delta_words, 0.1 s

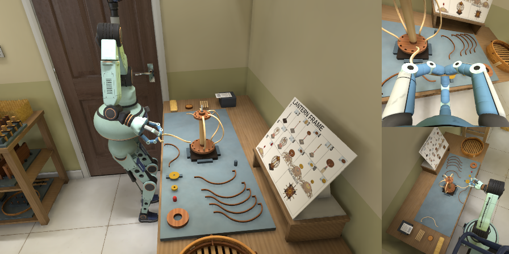R -171 649 994, 87 45 -21, -33 20 -92, 4, tips 0 -9 131, 6 2 131, -13 7 132. Base. Camera 851, -2 52 86, 100 5 0

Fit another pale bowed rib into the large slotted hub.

R right 8 up 32 away 33 tipnear 11 ccw 3 tipleft 10 close 4t500504498i491498495m511495493
